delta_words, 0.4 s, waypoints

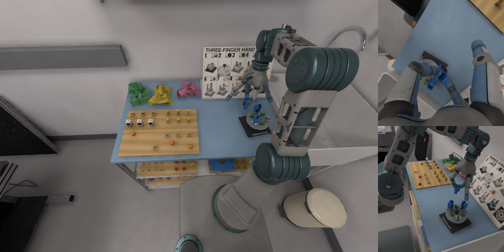R 290 545 515, -2 98 -19, 5 19 98, 21, tips 0 -19 156, 98 0 156, 0 21 156, -108 0 151. Base. Head -2 57. Camera 730, 0 83 55, 100 0 0

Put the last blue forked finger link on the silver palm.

R right 106 down 7 near 24 tipnear 1 cw 13 close 15t500519490i500500500m500466478r500500500 B500500500 E499499
